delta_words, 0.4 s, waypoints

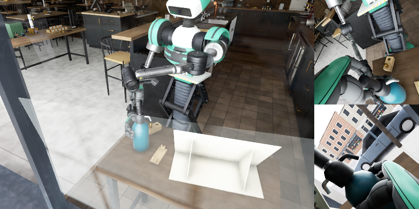R -81 676 866, 69 0 -73, -73 0 -69, 86, tips 15 -9 124, 21 91 125, 4 92 125, -13 91 122, -28 91 109. L -78 525 866, 1 100 0, -9 0 -100, 25, tips 15 -26 125, 24 -65 126, 5 -66 125, -10 -43 56, -22 -42 51. Base. Camera 802, 1 52 86, 100 -2 0

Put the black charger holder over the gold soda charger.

R right 1 tipaway 0 close 15t501512503i500491500m500496500r500497500l500500500 L right 1 up 2 ccw 45 tipleft 1 open 7t500503500i500495500m500497500r500500500l500500500 B500500500
